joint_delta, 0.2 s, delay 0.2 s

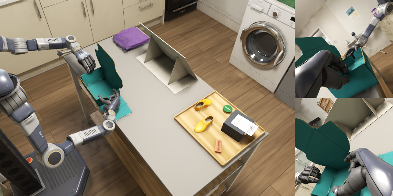R joints 73 27 -89 66 133 -49 -24, 501 -109 70, 2 100 -4, 100 -2 -4, 49, tips 17 3 124, 14 91 125, 6 43 74, -10 40 66, -21 39 60. L joints 46 50 -78 52 132 -78 -105, 502 112 74, 4 -66 -75, -2 75 -66, 7, tips 15 -36 124, 21 -58 126, 4 -58 126, -12 -56 121, -28 -60 109. Torso joints 601. Base. Camera 142 -994 1111, 38 53 -76, 81 -59 0

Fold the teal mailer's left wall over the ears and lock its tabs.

R487519474478546518484510t489497498i490513495m500500501r500500500l500500500 L486501498480497499500493t500500500i499507497m500509496r500497501l500500500 T498 B500500500
